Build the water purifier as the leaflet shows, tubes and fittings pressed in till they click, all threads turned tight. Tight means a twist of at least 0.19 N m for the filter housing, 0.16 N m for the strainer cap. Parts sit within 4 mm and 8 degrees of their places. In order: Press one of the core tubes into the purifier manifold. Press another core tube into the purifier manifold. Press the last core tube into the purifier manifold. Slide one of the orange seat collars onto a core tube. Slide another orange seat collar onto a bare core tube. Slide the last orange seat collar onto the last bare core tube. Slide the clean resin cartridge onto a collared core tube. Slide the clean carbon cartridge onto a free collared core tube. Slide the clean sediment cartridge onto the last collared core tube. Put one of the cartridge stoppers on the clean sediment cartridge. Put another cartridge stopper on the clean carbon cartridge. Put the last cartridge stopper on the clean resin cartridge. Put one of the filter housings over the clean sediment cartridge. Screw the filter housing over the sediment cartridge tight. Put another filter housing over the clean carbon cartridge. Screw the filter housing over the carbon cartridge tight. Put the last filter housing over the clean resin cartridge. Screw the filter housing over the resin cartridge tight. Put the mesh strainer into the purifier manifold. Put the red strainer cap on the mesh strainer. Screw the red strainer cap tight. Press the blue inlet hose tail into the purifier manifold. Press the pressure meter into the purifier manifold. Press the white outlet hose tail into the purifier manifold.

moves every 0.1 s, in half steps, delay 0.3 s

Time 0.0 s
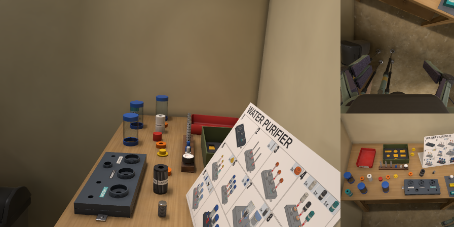C516 R388561430500600500525500403120e313534393

hold
R504492509500496500500e503484505
R511482526500490500460e512468510
R523484552500480500460e538468509
R537496580500468500460e571474506
R544508597500462500460e596486503
R546512607500458500460e613494506
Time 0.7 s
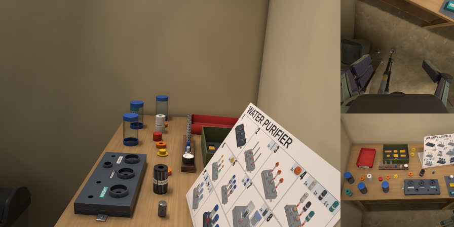C516 R391558435500600500532500405110e317529395

R547512609502458500460e617494515
R546514607502458500460e617496523
R548512605502458500460e621502531
R548514607502458498466e619500541
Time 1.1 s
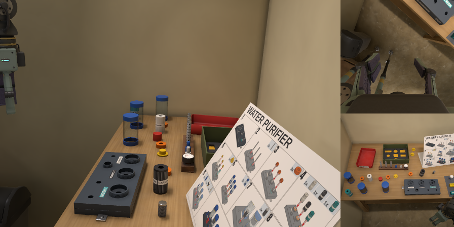C516 R400560456499600499557500418075e338527396

R549514609502458498500e613494553
R546514607500458500500e604490560
R546512605502458500500e599494568
R548512605502458498500e594498571
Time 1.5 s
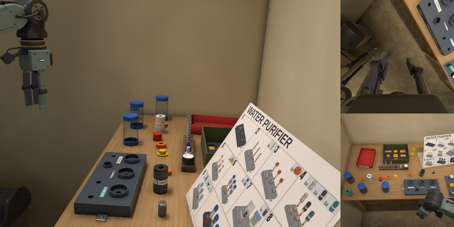C516 R410563478500600500579500438038e363526405

R548512605502460498500e589502576
R549514609502458498500e587506584
R548514607502458500500e577508586
R548514605502458500500e572510592
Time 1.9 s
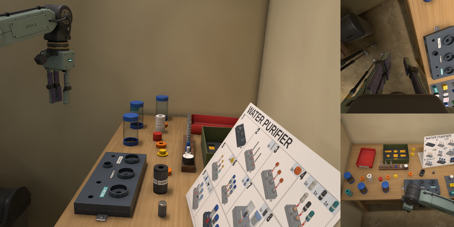C516 R418565496499600499592500461032e378525415

R548512605502458498500e564512595
R548514607502458498500e559516598
R548514605502460498500e551518600
R547514603502460498500e543518601
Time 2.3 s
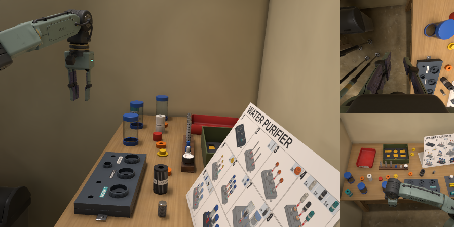C516 R428567518499600500599501490032e395526434

R543516589502464498500e533518591
R536518576502468498500e524518579
R527520554502478498500e515516554
R519518535502486498500
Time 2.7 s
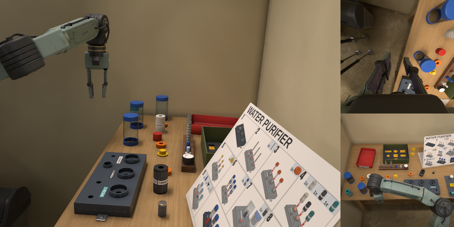C516 R437570540499600500598501519032e406529455

R512516518
R506512507
R502508502500498500500
R502502500500498500500
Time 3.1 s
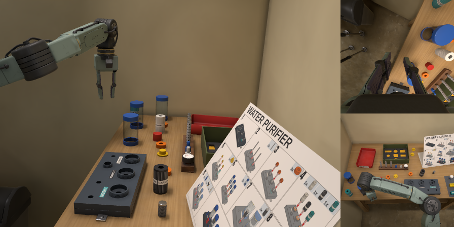C516 R442574551500600500594500533032e410533469

hold
hold
R500500498
B504498500
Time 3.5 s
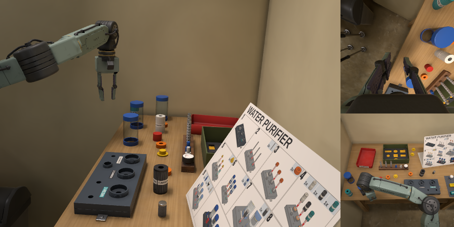C516 R443575551500600500594500534032e410534469

B514492498
B529484497
B542477495
R504504499 B550472495
B551471494
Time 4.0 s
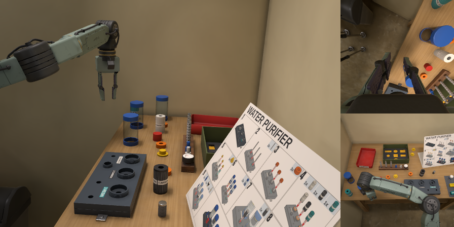C516 R444575550500600500594500534032e412533468

B549473495
B542477496
B532483497
B517491498
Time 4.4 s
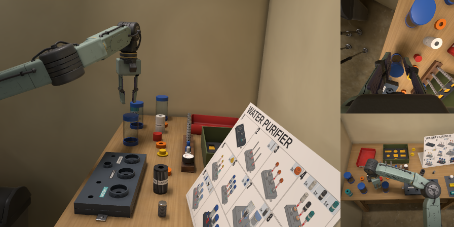C516 R467575542500600500595500532032e433534460

B509497499
B515499498
B531498497
B547496495
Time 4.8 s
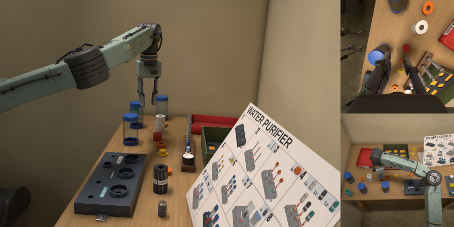C516 R484576536499600500595501531032e449534455

B557494495
B560493494
B557494494
B548495495
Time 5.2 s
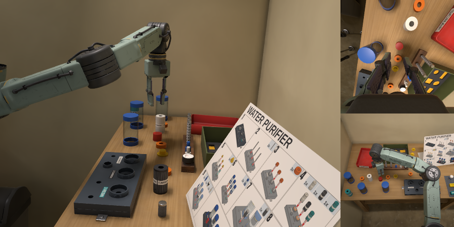C516 R498575537500600500595500530032e465534456

B534497497
B517498499
hold
hold
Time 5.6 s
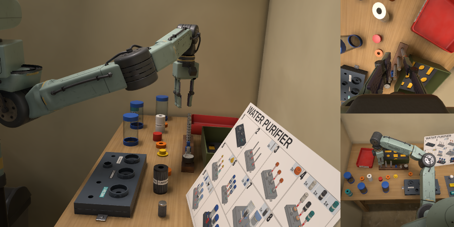C516 R521576536499600500596501529032e486534456

hold
hold
hold
hold
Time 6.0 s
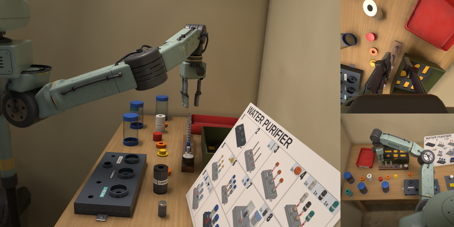C516 R523575536500600500596500529032e486534456

R498506500
R496512503
R496514503
R496510503
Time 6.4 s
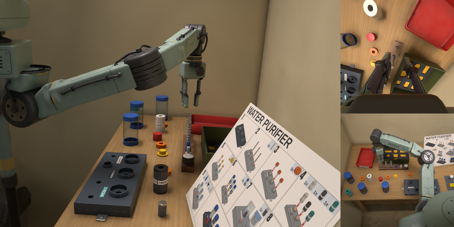C516 R523575536500600500596500529032e486534456

hold
hold
hold
hold
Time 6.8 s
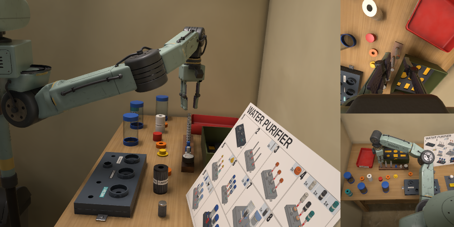C516 R522577537500600500596500529032e487535456

hold
R502516498
R504532497
R502544498
R500544500e505518493
R498544502e503514493
R500540500
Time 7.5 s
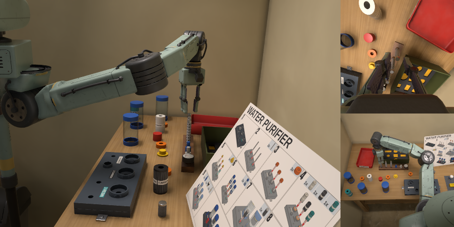C516 R523582536500600500596500529032e487537455

R500530500
R500520500
hold
R500504500
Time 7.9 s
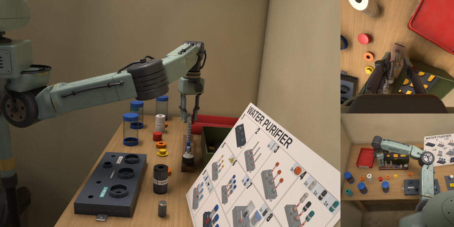C516 R523590537500600500596500529032e488540454

hold
R500500500500500500474
hold
hold
hold
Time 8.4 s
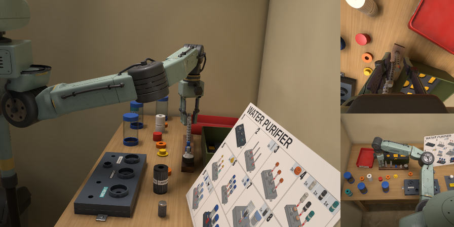C516 R523592537500600500596500529032e489542454

hold
hold
hold
hold
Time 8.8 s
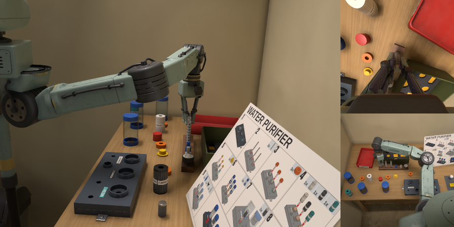C516 R523592537500600500596500529012e489542454

hold
hold
hold
hold
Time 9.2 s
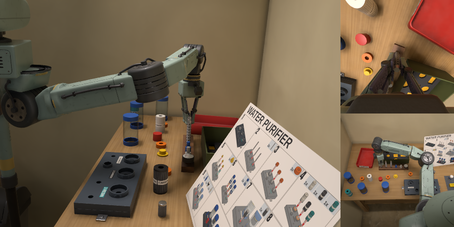C516 R523592537500600500596500529011e489542454

R500478500
R497454496
R480430484500494500500e487466484
R459426468500486500500e481462465
R434446448500478500500e475472438
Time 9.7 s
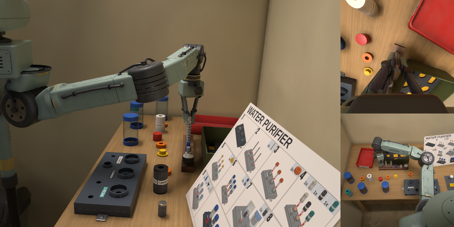C516 R523590537500600500596500529011e488540454

R417474435500474500500e473488420
R412494428500472502500e472504414
R410500427498470502500e469508417
R408502427498470502500e465510419
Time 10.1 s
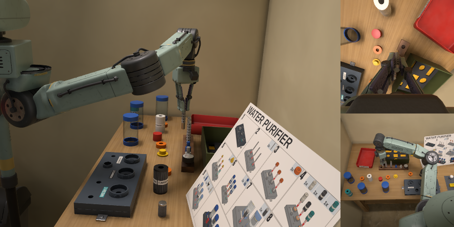C516 R515578531501600500593499537011e485534447

R410500428498470502500e464514424
R411498424498466502500e462520422
R415500421498462502500e449508421
R425500421498462502500e439498423
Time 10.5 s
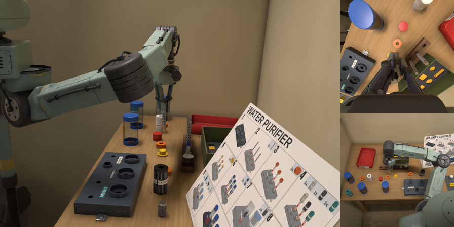C516 R497577516501600501583499555011e478535429

R436500425498460502500e441506428
R451498430498458502500e440506435
R467500437498458502500e444506446
R484500442498458502500e441498451
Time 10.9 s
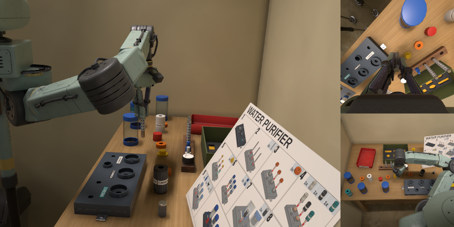C516 R479577500502600500567499574011e468537413

R499500447500460502500e438490457
R508500451500460502500e446492464
R514502456500462500500e456498472
R513506463498468500500e463496479
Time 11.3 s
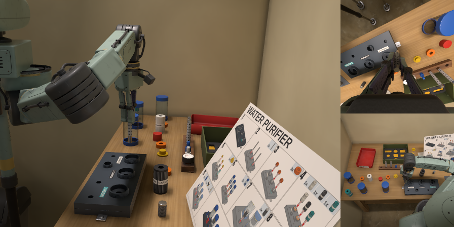C516 R472577487501600500542499591011e456538401

R510508469498474500500e474504483
R506510480500480498500e487514488
R505512487500486498500
R503512493
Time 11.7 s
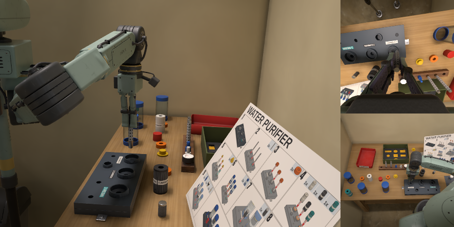C516 R474577477499600500515500599011e444537394

R501508496500498500500
hold
R500502500
hold
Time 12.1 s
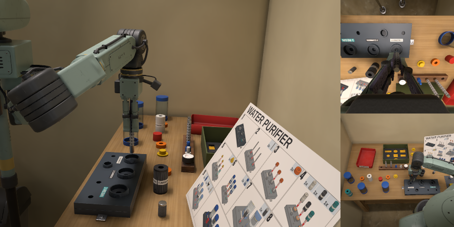C516 R475579475500600500506500600011e444540393

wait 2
R502512500500500502500
R504524497
R504528497498500502500
R502524498
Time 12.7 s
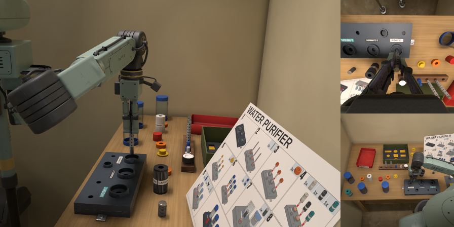C516 R475580475500600500506500600011e444541392

R500522500e500504498
R500522500
R500520500
R500520500
